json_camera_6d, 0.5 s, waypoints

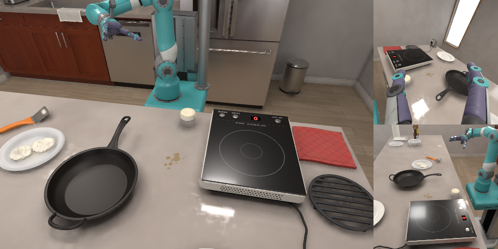R -223 -304 812, 58 61 -54, -75 16 -64, 106, tips 0 -63 122, 10 62 123, -10 62 123. Camera 605, -1 -77 -63
{"arm": {"position": [-0.223, -0.304, 0.812], "rotation": [0.307, -0.778, -0.548, -0.751, 0.155, -0.642], "gripper": 0.106, "thumb": [0.000, -0.063, 0.122], "index": [0.010, 0.062, 0.123], "middle": [-0.010, 0.062, 0.123]}}

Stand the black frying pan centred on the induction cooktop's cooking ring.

{"arm": {"position": [-0.224, -0.299, 0.808], "rotation": [0.322, -0.743, -0.586, -0.761, 0.165, -0.628], "gripper": 0.084, "thumb": [0.000, -0.050, 0.122], "index": [0.010, 0.048, 0.123], "middle": [-0.010, 0.048, 0.123]}}
